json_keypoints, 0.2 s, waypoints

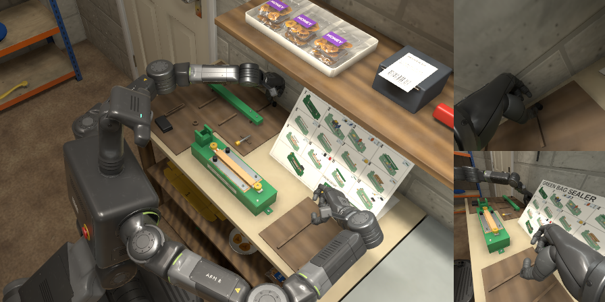R 525 -304 946, -28 44 -85, 64 75 18, 21, tips 16 22 106, 17 72 108, 6 43 74, -10 40 66, -22 39 59. L 760 207 849, 15 3 -99, -97 -17 -16, 15, tips 15 -26 124, 15 -66 125, 6 -44 74, -10 -40 66, -22 -39 60. Base. Camera -15 -746 2000, 32 55 -77, 86 -51 0
{"right": {"points": [558.8, -357.0, 1048.6, 511.9, -319.2, 942.8, 537.8, -288.7, 950.0], "thumb": [16.4, 22.1, 106.2], "index": [16.7, 72.2, 107.5], "middle": [6.4, 43.2, 73.7], "ring": [-10.2, 40.2, 65.8], "little": [-21.7, 39.4, 59.5]}, "left": {"points": [742.1, 204.0, 967.4, 743.7, 204.1, 846.2, 777.3, 209.9, 851.6], "thumb": [14.8, -25.8, 124.0], "index": [15.0, -66.5, 125.4], "middle": [6.4, -44.1, 73.6], "ring": [-9.7, -40.3, 65.7], "little": [-21.8, -39.5, 59.5]}, "base": [0.0, 0.0, 0.000]}

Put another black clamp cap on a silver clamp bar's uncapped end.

{"right": {"points": [559.4, -356.7, 1048.4, 512.6, -319.0, 942.7, 538.3, -288.6, 949.8], "index": [16.2, 71.8, 107.4], "middle": [6.4, 43.8, 73.1], "ring": [-10.2, 40.2, 65.9], "little": [-21.5, 39.5, 59.5]}, "left": {"points": [744.6, 204.3, 960.1, 742.6, 204.0, 838.7, 779.5, 210.4, 843.9], "thumb": [14.7, -25.2, 124.0], "index": [14.0, -74.5, 125.4], "middle": [6.3, -44.1, 73.7], "ring": [-9.7, -40.3, 65.6], "little": [-21.8, -39.6, 58.9]}, "base": [-0.2, 0.0, 0.000]}
